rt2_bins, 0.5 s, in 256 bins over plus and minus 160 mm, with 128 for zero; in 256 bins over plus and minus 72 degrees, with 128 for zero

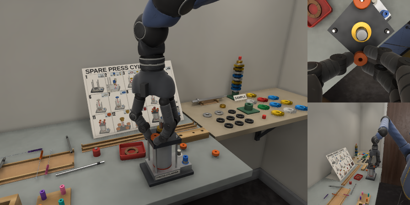R 490 129 959, 0 0 -100, -77 -64 0, 13, tips 0 -19 176, 15 18 178, -15 16 178. Base. Camera 56 308 1234, 86 -36 -36, -39 -92 -2

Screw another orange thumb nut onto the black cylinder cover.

0 128 127 128 128 128 56 255 128 131 127 128 126 128 128 126 127 128 128 128
